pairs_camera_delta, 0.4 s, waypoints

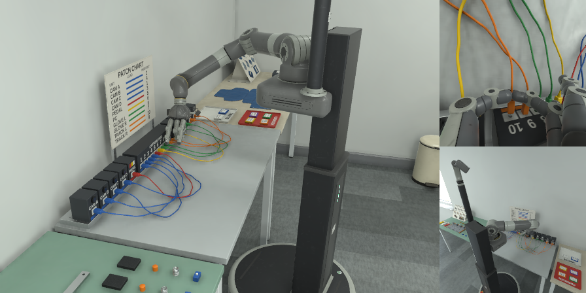R -198 -29 2003, -3 100 4, -19 3 -98, 0, tips 0 -13 158, 30 99 175, 0 8 160, -30 95 176. Base. Camera 820, 1 -92 -40

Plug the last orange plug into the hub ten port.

position x=-5 y=+1 z=+2 rotation rx=+0.2 ry=+0.0 rz=+0.1 thumb thumb_x=+0 thumb_y=+5 thumb_z=-3 index index_x=+0 index_y=+0 index_z=+0 middle middle_x=+0 middle_y=-8 middle_z=-4 ring ring_x=+0 ring_y=+0 ring_z=+0 | base forward=+0 left=+0 turn_left=+0.0
